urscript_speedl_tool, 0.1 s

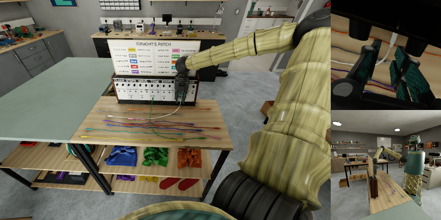R 94 526 725, 0 100 7, 100 1 -5, 28. Base. Head -37 40. Camera 623, 0 65 76, 100 0 0

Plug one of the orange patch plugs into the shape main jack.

speedl(in_tool([-0.041, -0.180, -0.093, -0.03, 0.03, -0.41]), a=5)
rq_move(191)
set_base([0.000, 0.000, 0.00])
set_head([0.00, 0.00])
